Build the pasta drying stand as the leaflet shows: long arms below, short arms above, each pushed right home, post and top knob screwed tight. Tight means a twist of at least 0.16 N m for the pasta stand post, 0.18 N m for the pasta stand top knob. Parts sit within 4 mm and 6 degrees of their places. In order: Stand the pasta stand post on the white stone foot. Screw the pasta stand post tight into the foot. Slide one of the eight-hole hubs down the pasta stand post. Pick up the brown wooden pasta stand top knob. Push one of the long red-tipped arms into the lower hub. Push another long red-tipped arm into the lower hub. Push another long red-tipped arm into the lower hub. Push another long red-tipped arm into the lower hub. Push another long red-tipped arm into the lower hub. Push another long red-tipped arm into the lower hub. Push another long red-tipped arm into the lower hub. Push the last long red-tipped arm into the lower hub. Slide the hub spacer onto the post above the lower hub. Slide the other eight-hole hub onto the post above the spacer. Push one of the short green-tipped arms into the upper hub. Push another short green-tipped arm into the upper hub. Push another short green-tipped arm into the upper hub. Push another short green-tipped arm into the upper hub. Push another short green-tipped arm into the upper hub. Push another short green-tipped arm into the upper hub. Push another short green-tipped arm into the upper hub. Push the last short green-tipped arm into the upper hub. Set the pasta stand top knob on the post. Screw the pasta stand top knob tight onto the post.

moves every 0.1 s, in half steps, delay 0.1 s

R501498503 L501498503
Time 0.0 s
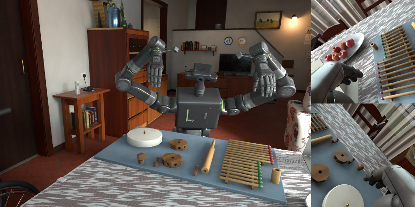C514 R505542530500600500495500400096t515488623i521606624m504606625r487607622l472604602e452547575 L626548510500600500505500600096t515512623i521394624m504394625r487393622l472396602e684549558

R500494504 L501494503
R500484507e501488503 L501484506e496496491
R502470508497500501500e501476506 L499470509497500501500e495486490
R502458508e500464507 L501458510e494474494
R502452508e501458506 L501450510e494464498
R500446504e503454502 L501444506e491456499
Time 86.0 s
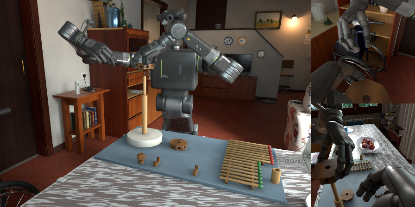C514 R450515503552576539567491426025t515527625i523567625m506567625r490540566l478539560e408509573 L488517509478582553592500538075t515497625i523408626m506408625r490457556l478458551e586522503

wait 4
L504498500
hold
hold
hold
L503510502501500503500
L505522503502500504500
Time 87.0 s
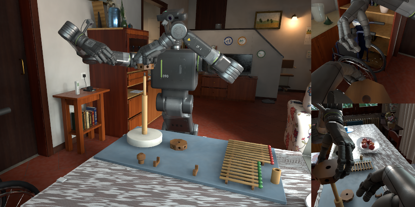C514 R450514503552576539567491426025t515527625i523567625m506567625r490540566l478539560e408509573 L488518509478582553592500538075t515497625i523408626m506408625r490457556l478458551e586523503

L505532503e513520501
L506532502502500501500
L503534502
L502536501
L502546501
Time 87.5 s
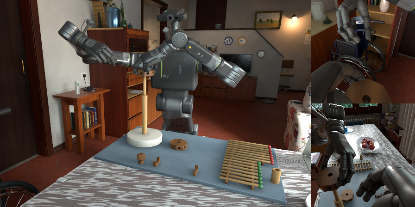C514 R450514503552576539567491426025t515527625i523567625m506567625r490540566l478539560e408509573 L488528509477581554592501538075t515497625i523408626m506408625r490457556l478458551e589528504

L503554502
L503562502
L503562502
L502562501
L503560502
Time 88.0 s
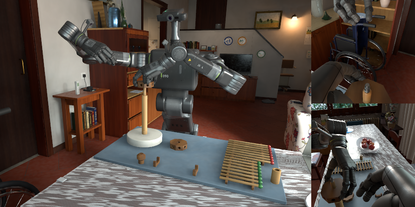C514 R450515503552576539567491426025t515527625i523567625m506567625r490540566l478539560e408509573 L488541509477581554592501538075t515497625i523408626m506408625r490457556l478458551e592537505

L503550502
L504534500
L503516499
hold
hold
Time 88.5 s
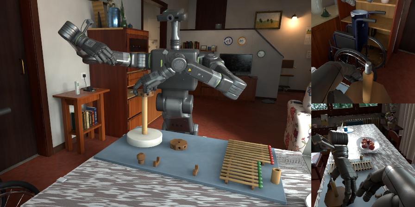C514 R450514503552576539567491426025t515527625i523567625m506567625r490540566l478539560e408509573 L488549509477581554592501538075t516497625i523408626m506408625r490457556l478458551e593542507

L503498502
hold
Lt500493500i500504500m500504500
Lt500501500i500501500m500501500
Li500499500m500499500
Lt500501500i500498500m500498500
Lt500501500i500498500m500498500
Lt500502500i500497500m500497500
L502498501t500506500i500495500m500494500r500502504l501502502
Lt500506500l500501503
Lr500502507l501502506
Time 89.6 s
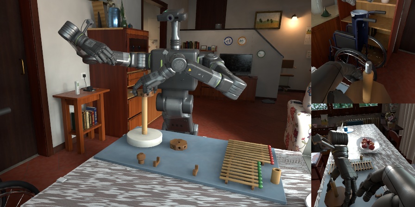C514 R450514503552576539567491426025t515527625i523567625m506567625r490540566l478539560e408509573 L488550509477581554592501538090t515505625i524401626m507401625r490458559l478460553e593542507

Li500499500r500500504l500500504
Lr500500504l500500502
Lr500500502l500500502
Lr500500502
Lr500500502
L503490502l501500501
L503474502r500501501
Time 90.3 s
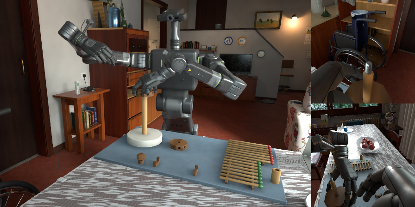C514 R450515503552576539567491426025t515527625i523567625m506567625r490540566l478539560e408509573 L488549509477581554592501538092t515506625i524400626m507400625r490459565l478460558e593542507

L503456502
L502442501l500501501e492466490
L502442501e494464491
L502446501
L503462502
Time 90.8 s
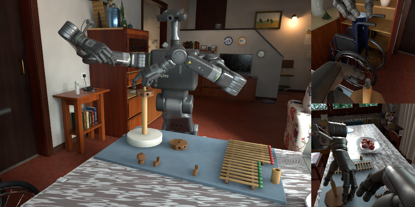C514 R450514503552576539567491426025t515527625i523567625m506567625r490540566l478539560e408509573 L488539509477581554592501539092t515506625i524400626m507400625r490460566l478461560e591535505

L503480502
hold
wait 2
Lm500501500
Lt500502500i498498500m499515499
Lt500504499i495496499m498538486
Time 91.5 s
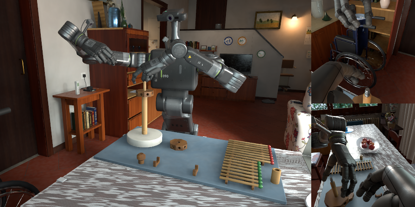C514 R450515503552576539567491426025t515527625i523567625m506567625r490540566l478539560e408509573 L488535509477581554592501538091t515507624i523399626m506404625r490460566l478461560e591533505

Lt500505499i493496499m499550464
Li494497499m501539453
hold
hold
Lm500501495
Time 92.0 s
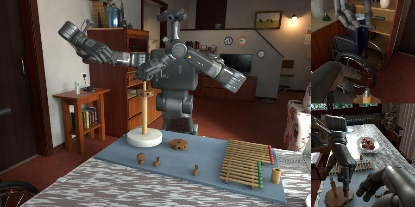C514 R450515503552576539567491426025t515527625i523567625m506567625r490540566l478539560e408509573 L488535509477581554592501538071t515512623i516395624m506456577r490460566l478461560e591533505

Lm500500498
hold
R506504499498502503500t500496500i500504500m500504500 L503486502t499491501i499510502
R513522491491508511500t500490500i500510500m500510500 L502462504501500503500t499486501i499516501
R523548482482514521500t500488500i500512500m500512500 L508428510501504510500t500486499i500516496
R535578475472524532500e477510540 L522396521500508522500t500489494i500512491
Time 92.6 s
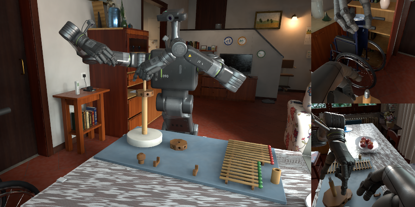C514 R451518502550580534565492424038t515520625i523573625m506573625r490540566l478539560e406510575 L488531509476580555592502538054t515501624i515408625m506457574r490460566l478461560e590531504

R545598470467532536500 L551390528499510535500t500489487i501511483
R558610465464540534500 L595414530500510545500t501489484i501511487
R565610458468544527500 L631458522500506548500t501490488i501510492
R567602448476546516500 L649502507499500539500t501488494i501510499
R564598436487544506500 L651532497498496529500t501490498i501511500e645574578
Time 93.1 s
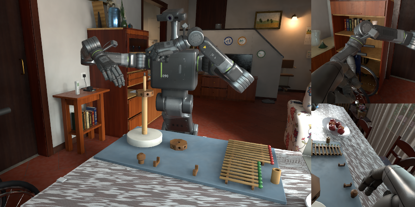C514 R464545490531595497540485409050t515514625i523579625m506579625r490540566l478539560e403514581 L510513515453569555588534533024t516481607i517428608m506457574r490460566l478461560e611540511

R556596427498542496500 L646550491498492518500t501489499i500505500e642558593
R549596420505538492500e544516424 L641560488500488512500i501505500e638540607
R545598415512534489500e555526414 L639566486498484506500t501495500e631524621
R540594419514528490500e560534417 L629566487496482502500t500502500i500501499e616506623
R531582429513524491500e557538429 L610560487496484500500t500503499i501504498m500500499r500500499l501500499e599476613
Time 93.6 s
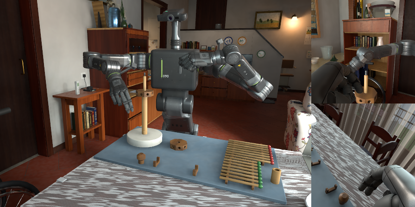C514 R475567473534594493513488402050t515514625i523579625m506579625r490540566l478539560e413519564 L541525512441565548581543541009t518470606i518436608m506457574r490460566l478461560e643549537

R523572438510520492500e554536442 L593556488498484496500t500501500i500501500m500500501r500500501l501500500e581462599
R520566446510516492500 L581550488496484495500t500500499i500501500m500500501r500500501e555480585
R518570450509514494500 L580552489495484492500t500496499i500503499m500500499r500500499l500500499e528522575
R518572452509512494500 L580554489494482491500t500497500i500500501m500499500r500500499l500499500e508554569
R518570457506510494500 L586558488495478490500t500499500i500501500e500562571
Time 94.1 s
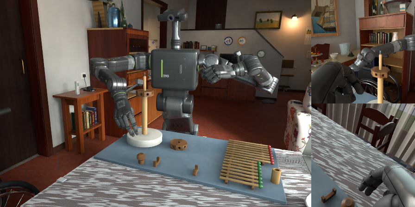C514 R481584459539592496499497400050t515514625i523579625m506579625r490540566l478539560e426528552 L563538508436568537575543550008t517471605i518438607m506457574r490460566l479461559e655549558

R516564467505508496500 L597570486492472486500t500500501i500498501m500500501r500500501l500500501
R512552481504504498500 L608582483491466480500t500500501
R506530494501502498500 L611592483490462475500t500499501
L605596484488458471500
R497498501 L598602484484454466500
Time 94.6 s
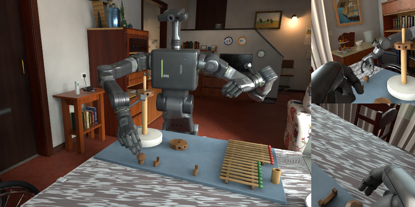C514 R485597453542591498495500400050t515514625i523579625m506579625r490540566l478539560e434535548 L590559502441580512563537568008t517469607i518437608m506457574r490460566l479461560e653563579

L590612486480448461500
L573616490476446459500
L558624494476446456500
L538632500475452458500
L519630503479460463500
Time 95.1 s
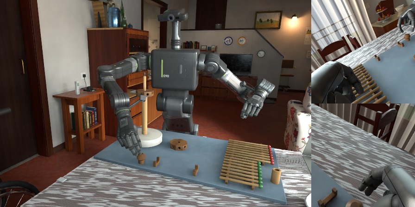C514 R485597453542591498495500400050t515514625i523579625m506579625r490540566l478539560e434535548 L608589498472593476541534585008t517469607i518437608m506457574r490460566l479461560e643574602

L505610503484476476500
L498580503494488487500
L496544502
hold
hold
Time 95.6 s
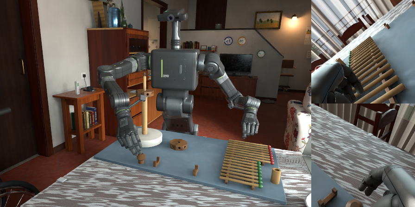C514 R485597453542591498495500400050t515514625i523579625m506579625r490540566l478539560e434535548 L610606498486594468535535587008t517469607i518437608m506457574r490460566l479461560e634580610

hold
hold
hold
R496498500 L496496500
hold
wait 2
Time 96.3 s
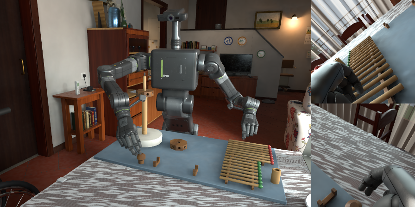C514 R484597453542591498495500400050t515514625i523579625m506579625r490540566l478539560e434535548 L609606498486594468535535587008t517469607i518437608m506457574r490460566l479461560e634580610

R503516499
R508534498
R512542500
R509536501
R504520500
hold
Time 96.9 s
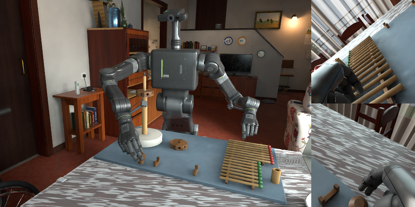C514 R487605452542591498495500400050t515514625i523579625m506579625r490540566l478539560e437540547 L609606498486594468535535587008t517469607i518437608m506457574r490460566l479461560e634580610

R497498501
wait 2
Rt500507500i500495500m500495500
hold
Rm500495500
Rt500505500i500496500m500495500
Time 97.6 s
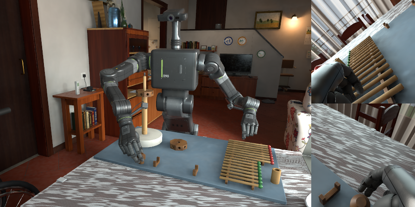C514 R487605452542591498495500400040t515520625i523575625m506575625r490540566l478539560e437540547 L609606498486594468535535587008t517469607i518437608m506457574r490460566l479461560e634580610

Rt500505500i500496500m500495500
Rt500505500i500496500m500495500
Rt500505499i500496500m500495500
Rt500500499i500496500m500500499
Rt500504499i501500500m500499499
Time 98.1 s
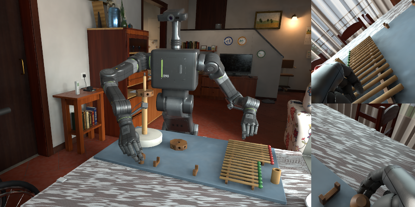C514 R487605452542591498495500400032t515524625i523570625m506570626r490540566l478539560e437540547 L609606498486594468535535587008t517469607i518437608m506457574r490460566l479461560e634580610

Rt501509499i500499500m500497499r500500499l501500499
Rt501513497i499497499m500494499r500500497l501500497
Rt501513497i499495499
R497488501i499494499m500493498r500500497
R497468501r500500497l501500498
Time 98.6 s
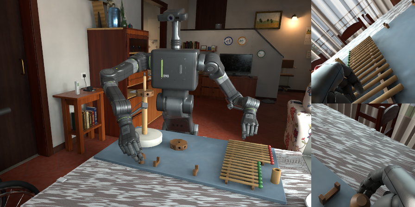C514 R487605452542591498495500400030t515526624i524571625m506570626r490540563l479539557e437540547 L609606498486594468535535587008t517469607i518437608m506457574r490460566l479461560e634580610

R495444504l501500498e480464502
R490428508498498499500r500500497l500500498e472456506
R479414522498492496500l500500498e455456519
R464402541498484492500r500501497l500500498
R454394558498476489500
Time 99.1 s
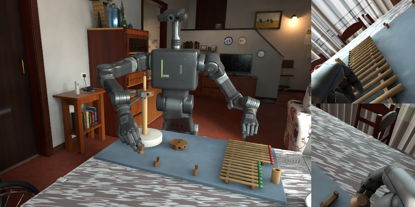C514 R483587456544590499499499400030t515526624i524571626m506570625r490540559l479540554e428531551 L609606498486594468535535587008t517469607i518437608m506457574r490460566l479461560e634580610

R447390568498470489500t500511498m500493498l500501498
R449392569498466489500
R450392570499462487500r499501499
R452392569500460486500e460482544
R451390566500460486500r500501499l500501499e470476536
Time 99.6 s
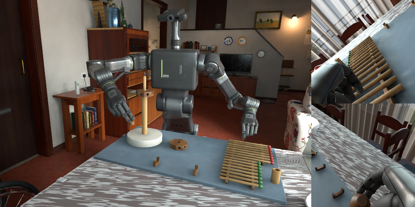C514 R472564471550586508523496403030t515525625i523570625m506570625r490541557l478541552e413526564 L609606498486594468535535587008t517469607i518437608m506457574r490460566l479461560e634580609

R452388564501460487500
R452386564501460487500
R453390563503462488500t501512497r500502499
R453390563505464489500
R454392565505466489500
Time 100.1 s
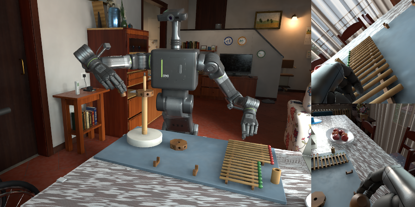C514 R461537487553581525551493415030t515525625i523570625m506570625r490543556l478541551e410520568 L609606498486594468535535587008t517469607i518437608m506457574r490460566l479461560e634580610

R453394570506468490500e498458506
R456412565505476492500e494462513
R464432553
R476458534
R489480517
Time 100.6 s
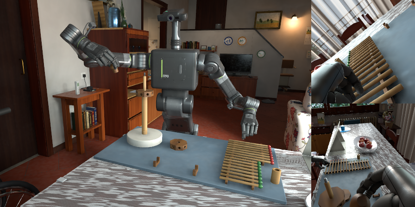C514 R451516502552577537566491425030t515525624i523570625m506570625r490543556l478542551e408512572 L609606498486594468535535587008t517469607i518437608m506457574r490460566l479461560e634580609

hold
hold
R498500499500498500500
hold
R500498500
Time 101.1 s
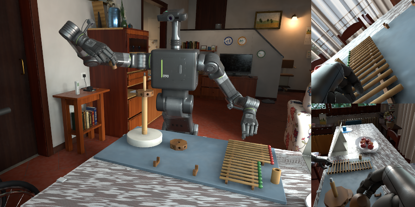C514 R450515504552576538567492426030t515525624i523570625m506570625r490543556l478542551e408512572 L609606498486594468535535587008t517469607i518437608m506457574r490460566l479461560e634580610

hold
hold
hold
R501498498
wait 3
L501512498498502499500t500498500i500502500
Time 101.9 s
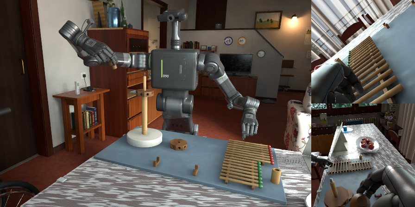C514 R450514503552576538567492426030t515525624i523570625m506570625r490543556l478542551e408512571 L609606498486594468535535587008t517469607i518437608m506457574r490460566l479461560e634580610

L504526498t500498499i500502499m500500499r500500499l500500499
L503532499t500499500i500502500m500499500r500499500l501500500
L500528500t500499499i500502499m500500499
L500516500t500496498i500504498m500500498r500500498l500500498
L500506500t500500499i500501500m500500501r500501500l499500500
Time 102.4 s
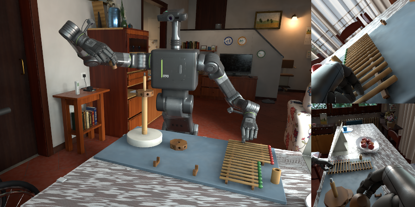C514 R450514503552576538567492426030t515525624i523570625m506570625r490543556l478542551e408512571 L610612498486594468536535586003t517466606i518440607m506457573r490459566l479461559e633581610

Lt500501501i500499501m500500501
Li499498502r500500501l500500501
Li499498502
hold
Lt500495500i500504501
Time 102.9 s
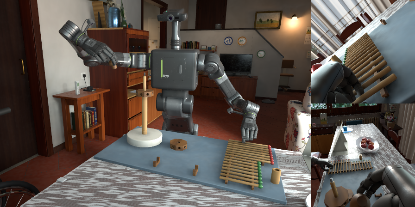C514 R450514504552576538567492426030t515525624i523570625m506570625r490543556l478542551e408512571 L610612498486594467536535586004t517467607i518440608m506457574r490460566l478461559e633580610

Li501505500
Li501505500
Lt500502499i500501499
Lt500499498i500503498m500500499r500500499l501500499
Lt501496497i501505497m500500497r500500497l501500497
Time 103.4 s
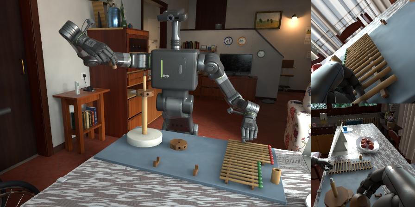C514 R450514503552576538567492426030t515525624i523570625m506570625r490543556l478542551e408512571 L609612498486594467536535586000t517465606i518443608m506457573r490460565l479461559e633581610

Lt501494497
Li501505498m500500497r500500497l501500497
Lm500500497r500500497l501500498
Li501506498m500500497l501500498
L500488500m500500497r500500497l500500498
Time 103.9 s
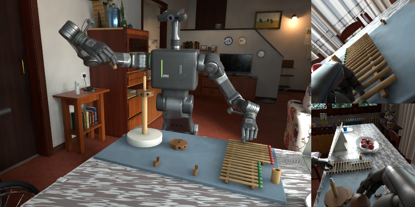C514 R450514503552576538567492426030t515525624i523570625m506570625r490543556l478542551e408512571 L610612498486594467536535586000t518464605i519444608m506456569r490460561l480461555e633581610

L500466500m500500497l500500498
L486438496506502499500t501495498i501506497m500500497r500499497l500500498
L461418487517508499500
L432406480531514500500m500499497l500499499
L408400477542516501500r499499499l500499499
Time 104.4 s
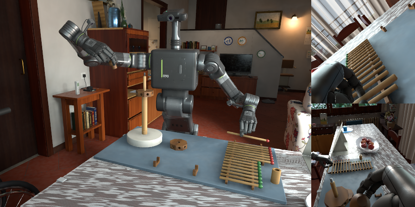C514 R450514504552576538567492426030t515525624i523570625m506570625r490543556l478542551e408512571 L600595496485597482542523588000t518464606i519444608m507456564r491459558l479460552e640578599

L397400479544516497500
L395400483543516496500e552414310
Rt501511498i499494498 L402406490535514496500r500499499l500499499e547380329
L419422496527510496500e529386365
L432434502518506497500e498424395
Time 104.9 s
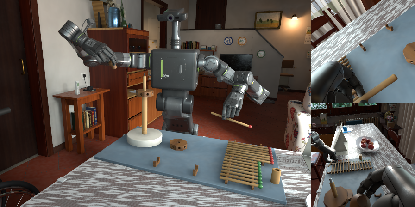C514 R450515503552576538567492426030t515525625i523570625m506569625r490543556l478542551e408512571 L579576494488599511551497586000t518464606i519444608m507455563r490458556l478459551e652556558

L431438504515504498500r500498499l500499500e465472402
L420432503513504499500e434500394
R501498503 L410426504510504495500e410508384
L399422507504502493500e392498379
L386420511498498492500e391464381
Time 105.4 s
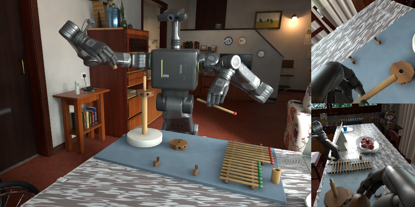C514 R451515503552576538567492426030t515525625i523569625m506569625r490543556l478542551e408512572 L560560495493597521553486584000t518464606i519444608m507455563r490457556l478458551e636553531

L373426514490492489500e397426387
L364434516481486488500e395396397
L362460516475482487500e389390413
L361488518471480489500e382394432
L383516516475484491500e396416455
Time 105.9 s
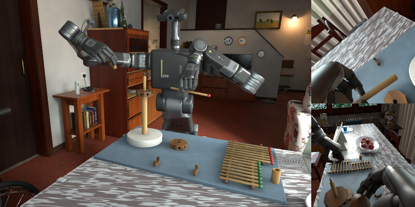C514 R450515503552576538567492426030t515525625i523569625m506569625r490543556l478542551e408512572 L528548497502600506541493591000t518464606i519444608m507455563r490457556l478458551e609531508

L418534514482490495500e422458477
L457534508489496498500
L485518505
hold
hold
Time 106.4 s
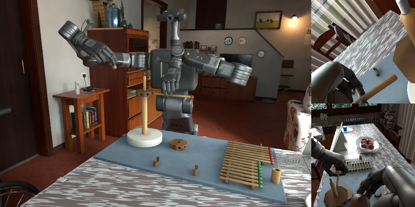C514 R450515503552576538567492426030t515525625i523569625m506569625r490543556l478542551e408512572 L516554498505600497537501593000t518464606i519444608m507455563r490457556l478458551e598526505

hold
hold
hold
L503500502
L506500502
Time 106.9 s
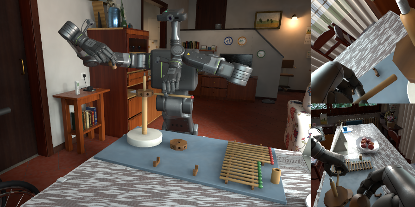C514 R450515503552576538567492426030t515525625i523569625m506569625r490543556l478542551e408512572 L516554498504600498537501593000t518464606i519444608m507455563r490457556l478458551e598526505

hold
hold
hold
Li501506496l501501501
hold
hold
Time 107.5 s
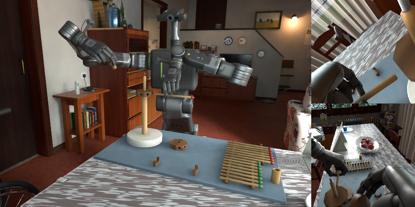C514 R450515503552576538567492426030t515525625i523569625m506569625r490543556l478542551e408512572 L516554498504600498537501593000t518464606i519444608m507455563r490456556l478459552e598527505

Ll501501501
hold
Rt500512497i500495499
hold
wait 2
L499498502502498501500
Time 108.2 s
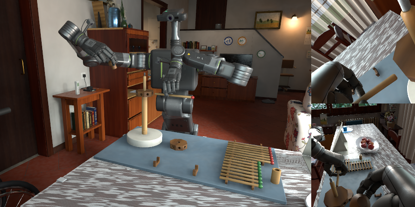C514 R450515503552576538567492426030t515525625i524569625m506569625r490543556l478542551e408512572 L516554498504600498537501593000t518464606i519444608m507455563r490456556l479460552e598527505

L494498501
L485498505e483492496
L477498509e477482495
L474498512e474474496
L473498513e472478496
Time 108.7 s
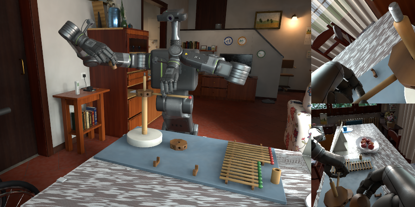C514 R450514503552576538567492426030t515525625i524569625m506569625r490543556l478542551e408512572 L511554500504600498536500593000t518464606i519444608m507455563r490456556l479460552e594524504

L473498513
L476498511500502500500
L484498499500512500500
L491498487500524500500
L489498476501538503500
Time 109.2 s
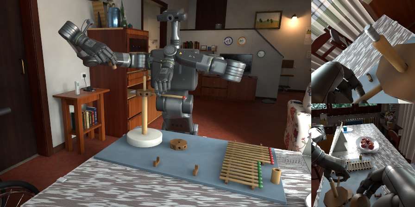C514 R450515503552576538567492426030t515525625i524569625m506569625r490543556l478542551e408512572 L507554500504600498543500590000t518464606i519444607m507455563r490456556l479460552e591522503

L482498472499550502500
L477498469499556502500e521522504
L475498472499556502500
L473498476500552500500
L472496480499550502500
